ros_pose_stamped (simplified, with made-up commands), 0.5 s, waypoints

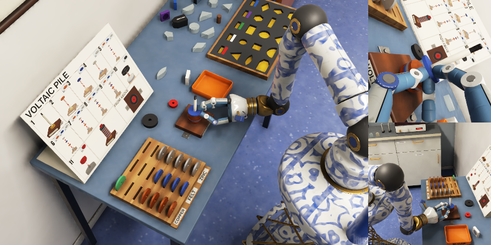R 528 111 60, 66 74 -8, 67 -55 49, 3, tips 0 -9 145, 11 6 146, -7 2 145. Base. Camera -32 725 1171, 42 -40 -82, -69 -72 0
pose: {position: {x: 0.5282, y: 0.1105, z: 0.0595}, orientation: {x: -0.570, y: -0.461, z: -0.671, w: 0.109}}
gripper: {position: 0.0033}
thumb: {thumb_x: 0.0000, thumb_y: -0.0092, thumb_z: 0.1454}
index: {index_x: 0.0113, index_y: 0.0059, index_z: 0.1463}
middle: {middle_x: -0.0067, middle_y: 0.0021, middle_z: 0.1454}
base: {forward: 0.0000, left: 0.0000, turn_left: 0.000}

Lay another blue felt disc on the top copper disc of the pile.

pose: {position: {x: 0.5185, y: 0.1015, z: 0.0672}, orientation: {x: -0.584, y: -0.462, z: -0.659, w: 0.104}}
gripper: {position: 0.0089}
thumb: {thumb_x: 0.0000, thumb_y: -0.0118, thumb_z: 0.1455}
index: {index_x: 0.0131, index_y: 0.0073, index_z: 0.1465}
middle: {middle_x: -0.0087, middle_y: 0.0033, middle_z: 0.1456}
